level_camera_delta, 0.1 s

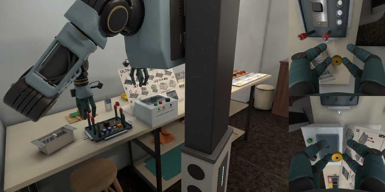R -40 242 931, 0 100 0, -59 0 81, 40, tips 18 -28 131, 19 28 131, -19 19 133, -19 -19 133. L -275 312 717, 0 100 1, 59 1 -81, 41, tips 18 28 131, 19 -29 131, -19 -19 133, -19 19 133. Base. Camera 453, -2 32 95, 100 7 0

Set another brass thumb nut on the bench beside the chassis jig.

R500500500500500500499i500500500m500494499r500505499 L487522449499500500499t500500500i500501500m500505499r500496499 B500500500
